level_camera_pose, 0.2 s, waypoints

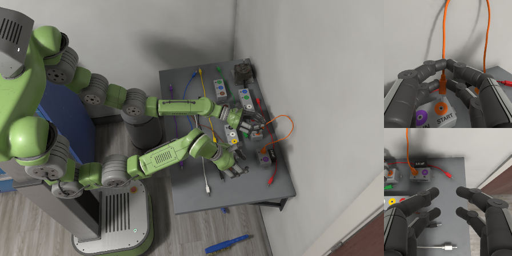R 117 1051 548, 60 79 9, 15 0 -99, 24, tips 18 -20 147, 18 20 147, -18 20 147, -18 -20 147. L 232 1145 779, 93 17 -32, -31 -4 -95, 0, tips 18 2 145, 18 -7 146, -18 -19 146, -18 3 146. Base. Camera 1246, -5 82 56, 100 6 0
R529763387560579509515500401024t500500500i500500500m500500500r500500500 L558786445593517468469496405000t500500500i500500500m500500500r500500500 B500500500

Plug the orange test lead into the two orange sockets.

Ri500499500r500501500 L557790445593518469469497405000t500480487i500532480m500533483r500468478
